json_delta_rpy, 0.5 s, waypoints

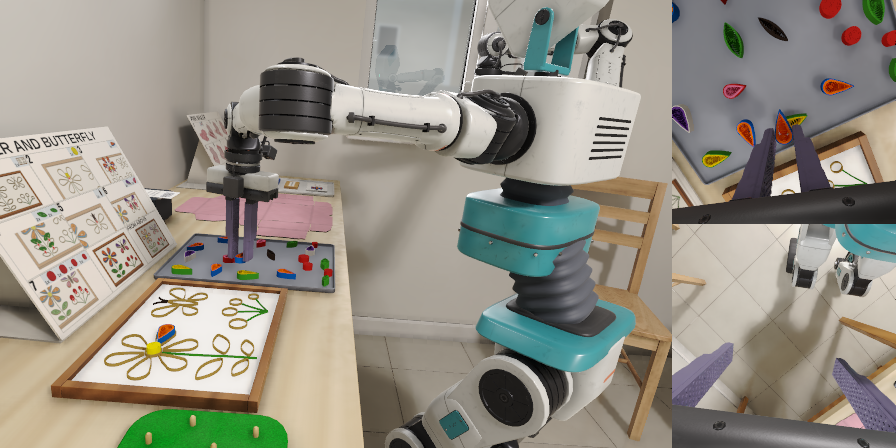R 312 -203 273, 0 0 -100, 0 100 0, 128. L 394 454 58, 1 0 -100, -85 -53 0, 22. Base. Camera -318 856 370, 71 -65 -28, -65 -75 9

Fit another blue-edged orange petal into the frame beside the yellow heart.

{"right": {"position": {"x": -0.1, "y": 0.1, "z": 0.1}}, "left": {"position": {"x": -115.7, "y": 142.2, "z": 12.3}, "rotation": {"roll": 0.0, "pitch": 0.2, "yaw": 9.0}, "grip": 0.15}}
